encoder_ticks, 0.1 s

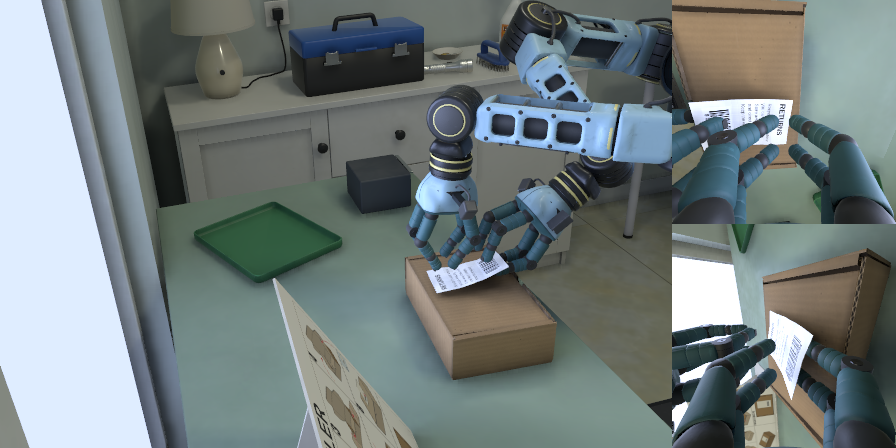R joints 106 6 -114 104 -132 79 113, 537 28 109, 79 -5 -61, -61 4 -80, 24, tips 19 -16 131, 19 24 131, -19 16 131, -19 -16 131. L joints 97 -3 -96 36 -84 88 35, 617 23 124, 9 -1 -100, 99 -6 9, 10, tips 19 13 131, 19 -13 131, -19 -13 131, -19 13 131. Torso joints 612. Base. Camera 968 875 661, -20 -87 -46, -97 25 -6
3260,2118,746,3228,543,2942,3335,24,19,-16,131,19,24,131,-19,16,131,-19,-16,131,3150,2016,961,2461,1092,3045,2450,10,19,13,131,19,-13,131,-19,-13,131,-19,13,131,612,0,0,2048

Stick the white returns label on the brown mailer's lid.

3255,2117,749,3244,551,2953,3343,21,19,-16,131,19,22,132,-19,16,131,-19,-16,131,3150,2016,961,2461,1092,3045,2450,10,19,13,132,19,-13,131,-19,-13,131,-19,13,131,612,0,0,2048
